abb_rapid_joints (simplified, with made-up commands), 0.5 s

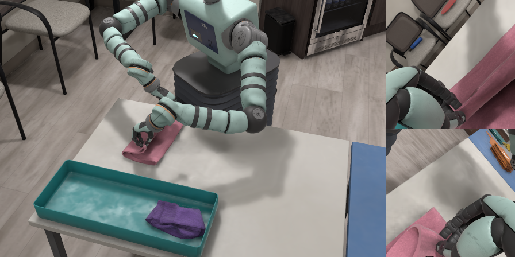R joints 91 22 -76 90 123 -68 -25, 384 130 54, 0 0 -100, -54 84 0, 3, tips 13 33 103, 17 48 104, 3 48 104. L joints 47 55 -23 99 103 -85 1, 551 227 55, 0 0 -100, -53 85 0, 2, tips 14 -34 103, 17 -48 105, 3 -48 104. Torso joints 169. Base. Camera 1096 1226 1072, -46 -61 -64, -80 61 0
T_ROB_R: MoveAbsJ [91.2,22.1,-75.7,90.2,123.0,-67.7,-25.3], v10, fine, tool0;
T_ROB_R: g_MoveTo 2.6;
T_ROB_R: Set_thumb [13.0,33.0,102.8];
T_ROB_R: Set_index [17.0,48.1,104.2];
T_ROB_R: Set_middle [3.2,48.3,104.0];
T_ROB_L: MoveAbsJ [46.6,55.5,-22.8,99.0,103.0,-84.7,1.2], v10, fine, tool0;
T_ROB_L: g_MoveTo 1.5;
T_ROB_L: Set_thumb [13.9,-33.7,102.9];
T_ROB_L: Set_index [17.2,-48.2,105.0];
T_ROB_L: Set_middle [3.4,-47.6,104.5];
Set_torso [169.4];
Set_base [0.0,0.0,0.0];

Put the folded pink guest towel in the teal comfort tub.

T_ROB_R: MoveAbsJ [90.5,18.7,-76.7,88.7,120.0,-65.7,-24.5], v50, fine, tool0;
T_ROB_R: g_MoveTo 40.3;
T_ROB_R: Set_thumb [13.1,12.6,104.8];
T_ROB_R: Set_index [17.7,66.5,105.4];
T_ROB_R: Set_middle [3.5,65.6,105.1];
T_ROB_L: MoveAbsJ [42.6,56.9,-21.2,99.7,103.4,-83.1,-2.0], v50, fine, tool0;
T_ROB_L: g_MoveTo 40.8;
T_ROB_L: Set_thumb [13.1,-12.8,104.3];
T_ROB_L: Set_index [17.6,-65.6,105.0];
T_ROB_L: Set_middle [3.4,-65.9,104.7];
Set_base [0.0,-0.2,0.0];
